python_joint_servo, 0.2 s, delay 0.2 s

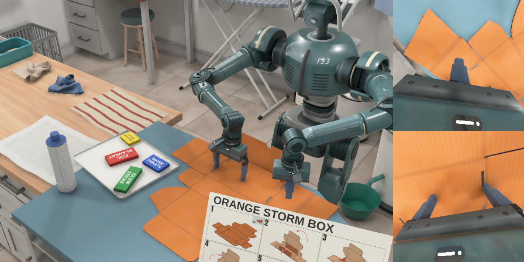R joints 75 23 -83 88 -107 89 -116, 497 -74 16, 7 0 -100, -2 -100 0, 110. L joints 101 33 -109 81 -79 78 -107, 534 188 72, 0 0 -100, 46 -89 0, 0. Torso joints 476. Base. Camera 1574 720 1086, -63 -55 -55, -64 77 -4
right.servo_j([1.311, 0.408, -1.440, 1.534, -1.875, 1.559, -2.017])
right.gripper.move(0.110)
left.servo_j([1.754, 0.582, -1.910, 1.416, -1.373, 1.364, -1.875])
left.gripper.move(0.000)
torso.move(0.476)
base.move(0.000, 0.000, 0.000)

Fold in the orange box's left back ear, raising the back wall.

right.servo_j([1.289, 0.397, -1.471, 1.509, -1.900, 1.541, -2.042])
left.servo_j([1.654, 0.475, -1.881, 1.103, -1.380, 1.364, -2.373])
torso.move(0.475)
